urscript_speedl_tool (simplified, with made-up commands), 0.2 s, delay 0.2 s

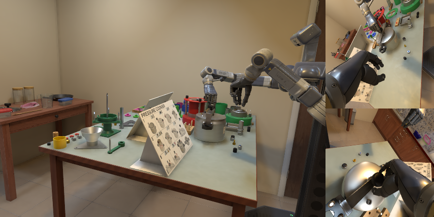R 330 277 1416, 0 100 0, 12 0 -99, 36, tips 15 12 124, 15 82 126, 6 44 74, -10 40 66, -21 39 59. L 379 181 1038, -1 100 0, 32 0 -95, 21, tips 15 -29 124, 24 -65 125, 6 -65 126, -10 -40 66, -22 -39 60. Base. Camera 493, 1 21 98, 100 -4 0

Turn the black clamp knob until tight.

right: speedl(in_tool([0.000, 0.000, 0.000, 0.00, -0.01, -0.36]), a=5)
right: rq_move(159)
right: set_thumb([0.000, 0.000, 0.000])
right: set_index([0.000, 0.000, 0.000])
right: set_middle([0.000, 0.000, 0.000])
right: set_ring([0.000, 0.000, 0.000])
right: set_little([0.000, 0.000, 0.000])
left: speedl(in_tool([0.000, 0.000, 0.000, 0.00, 0.00, 0.00]), a=5)
left: rq_move(199)
left: set_thumb([0.000, 0.000, 0.000])
left: set_index([0.000, 0.000, 0.000])
left: set_middle([0.000, 0.000, 0.000])
left: set_ring([0.000, 0.000, 0.000])
left: set_little([0.000, 0.000, 0.000])
set_base([0.000, 0.000, 0.00])
